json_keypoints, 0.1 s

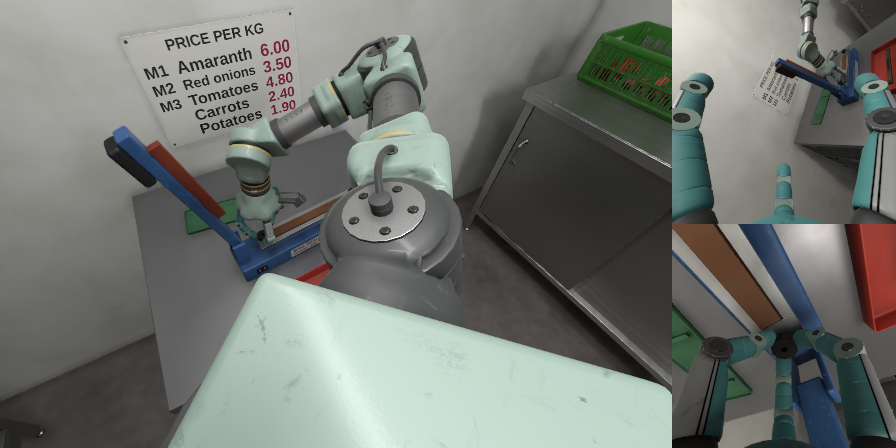R 350 -454 95, 6 7 -100, 17 98 8, 21, tips 0 -18 145, 16 10 145, -17 9 146. L 459 45 444, -9 -99 -7, -91 11 -41, 142, tips 0 82 147, 71 -41 147, -71 -41 147. Base. Head -73 51. Camera 49 -74 689, 19 -60 -77, -95 -30 0
{"right": {"points": [342.7, -461.7, 215.0, 346.2, -473.9, 93.9, 353.4, -433.3, 97.0], "thumb": [0.0, -17.7, 145.4], "index": [15.5, 10.3, 145.5], "middle": [-17.2, 9.5, 146.4]}, "left": {"points": [469.7, 164.3, 452.2, 385.2, 54.3, 410.6, 532.0, 36.0, 476.8], "thumb": [0.0, 82.0, 146.6], "index": [71.1, -41.1, 146.5], "middle": [-71.1, -41.0, 146.5]}, "base": [0.0, 0.0, 0.000], "head": [-1.267, 0.884]}

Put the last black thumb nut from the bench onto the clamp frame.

{"right": {"points": [342.4, -461.3, 214.4, 340.4, -462.8, 93.7, 358.3, -443.0, 96.1], "thumb": [0.0, -7.0, 140.5], "index": [6.5, 2.3, 140.4], "middle": [-3.2, -0.1, 137.9]}, "left": {"points": [469.6, 164.1, 452.1, 385.2, 54.1, 410.6, 531.9, 35.8, 476.9]}, "base": [-0.1, 0.1, 0.000]}
